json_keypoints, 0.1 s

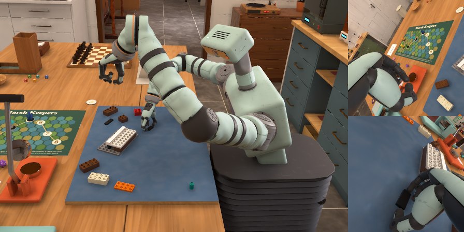R 487 -114 16, -10 6 -99, 56 83 0, 23, tips 14 14 90, 14 63 91, 6 37 63. L 586 203 369, 0 0 -100, -90 44 0, 0, tips 15 -30 90, 15 -48 92, 5 -37 62. Base. Camera 442 1098 775, -4 -87 -50, -100 3 3
{"right": {"points": [499.1, -121.7, 134.8, 475.1, -131.8, 15.7, 499.5, -96.1, 15.6], "thumb": [13.5, 13.9, 90.4], "index": [13.8, 62.9, 91.4], "middle": [5.6, 36.7, 62.6]}, "left": {"points": [586.3, 203.2, 488.6, 577.1, 207.5, 368.6, 595.1, 198.7, 368.6], "thumb": [14.9, -30.4, 90.3], "index": [15.3, -47.9, 92.0], "middle": [5.5, -36.5, 61.9]}, "base": [0.0, 0.0, 0.000]}

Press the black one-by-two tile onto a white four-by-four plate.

{"right": {"points": [499.5, -121.2, 132.6, 476.9, -129.0, 13.5, 498.1, -97.8, 13.4], "thumb": [14.1, 17.2, 90.4], "index": [13.8, 57.9, 91.4], "middle": [5.6, 36.7, 62.7]}, "left": {"points": [586.5, 203.5, 488.5, 577.5, 207.7, 368.5, 595.5, 198.9, 368.5], "thumb": [15.0, -30.4, 90.3], "index": [15.3, -48.0, 91.2], "middle": [5.4, -36.6, 61.5]}}
